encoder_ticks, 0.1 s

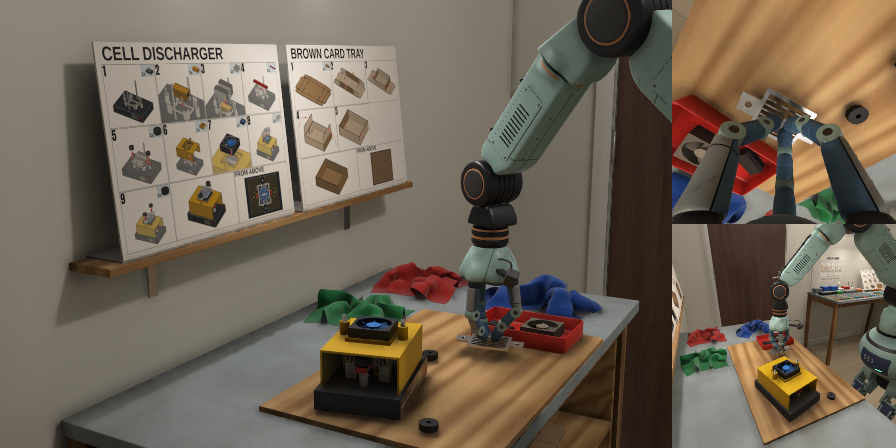R joints 22 33 101 5 39 -39, 451 -193 49, 0 1 -100, 97 23 0, 2, tips 0 -12 146, 6 5 145, -5 4 146. Torso joints 262. Base. Camera -24 1043 495, 52 -83 -20, -85 -53 -1
2301,2420,3193,2110,2494,1600,2,0,-12,146,6,5,145,-5,4,146,262,0,0,2048

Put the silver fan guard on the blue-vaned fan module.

2271,2390,3187,2100,2528,1639,5,0,4,138,-12,-7,133,13,-7,132,262,0,0,2048
